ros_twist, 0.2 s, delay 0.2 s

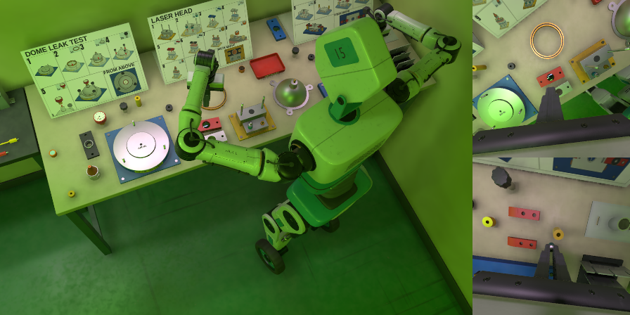R 366 -547 893, 0 0 -100, -25 -97 0, 8. L 481 247 1047, 0 0 -100, -63 -77 0, 0. Base. Camera -273 755 2506, 31 -29 -91, -60 -80 5

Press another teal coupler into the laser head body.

right_twist: {linear: {x: -0.005, y: 0.068, z: 0.213}, angular: {x: 0.00, y: 0.00, z: 0.00}}
right_gripper: {position: 0.000}
left_twist: {linear: {x: 0.000, y: 0.000, z: 0.000}, angular: {x: 0.00, y: 0.00, z: 0.00}}
left_gripper: {position: 0.000}
cmd_vel: {linear: {x: 0.000, y: 0.000}, angular: {z: 0.00}}
